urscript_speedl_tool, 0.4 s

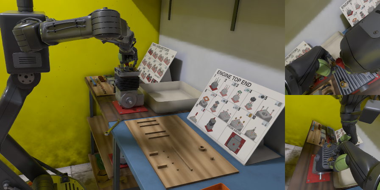R -90 317 1239, -5 98 17, 1 -17 98, 7, tips 16 31 124, 16 63 125, 7 43 72, -10 40 63, -22 40 58. L -50 322 1331, 8 100 -4, -97 6 -24, 8, tips 16 -31 124, 16 -64 125, 6 -43 74, -10 -40 66, -21 -40 59. Base. Camera 559, 2 35 94, 100 -4 0

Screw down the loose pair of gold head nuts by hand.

speedl(in_tool([-0.001, -0.001, 0.000, 0.01, 0.02, -0.10]), a=5) # right
rq_move(255) # right
set_thumb([-0.001, 0.015, 0.002]) # right
set_index([0.004, -0.017, 0.000]) # right
set_middle([0.000, 0.000, 0.004]) # right
set_ring([0.000, 0.000, 0.007]) # right
set_little([0.003, -0.004, 0.006]) # right
speedl(in_tool([0.001, 0.000, 0.000, 0.00, 0.00, -0.08]), a=5) # left
rq_move(252) # left
set_thumb([-0.002, -0.011, 0.000]) # left
set_index([0.000, 0.011, 0.000]) # left
set_middle([0.000, 0.000, 0.000]) # left
set_ring([0.000, 0.000, 0.000]) # left
set_little([0.000, 0.000, 0.000]) # left
set_base([0.000, 0.000, 0.000])
